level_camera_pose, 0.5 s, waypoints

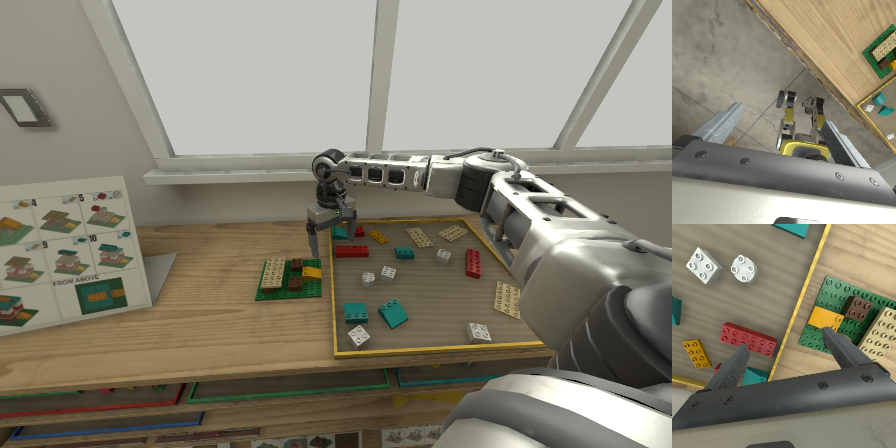R -6 380 451, 3 100 -6, -82 0 -57, 102. L -347 62 41, 0 100 0, 84 0 54, 110. Base. Head -33 35. Camera 459, 0 57 82, 100 0 0
R498595363503600494418500443102 L413515260500600500584500554110 B500500500 E500500

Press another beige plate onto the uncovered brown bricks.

R517595369500599490400500502102 L413515261 E502500
